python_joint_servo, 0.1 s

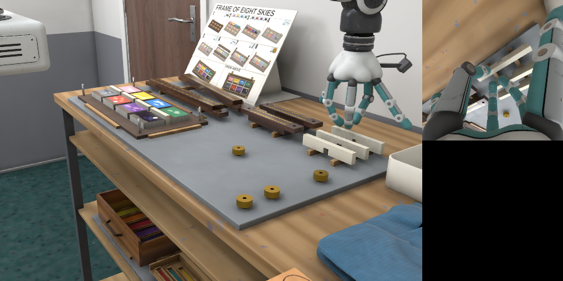R joints 22 70 49 0 61 158, 729 -269 74, 0 0 -100, -100 1 0, 22, tips 0 -19 146, 111 -36 131, 11 16 146, -11 16 147, -112 -36 129. Torso joints 776. Base. Camera -13 -855 369, 51 78 -36, 83 -55 0
arm.servo_j([0.383, 1.223, 0.848, 0.001, 1.068, 2.765])
arm.gripper.move(0.022)
arm.move_thumb(0.000, -0.019, 0.146)
arm.move_index(0.111, -0.036, 0.131)
arm.move_middle(0.011, 0.016, 0.146)
arm.move_ring(-0.011, 0.016, 0.147)
arm.move_little(-0.112, -0.036, 0.129)
torso.move(0.776)
base.move(0.000, 0.000, 0.000)

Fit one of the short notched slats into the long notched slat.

arm.servo_j([0.383, 1.226, 0.848, 0.001, 1.065, 2.765])
arm.move_thumb(0.000, -0.019, 0.147)
arm.move_index(0.114, -0.037, 0.128)
arm.move_middle(0.010, 0.015, 0.146)
arm.move_little(-0.112, -0.037, 0.129)
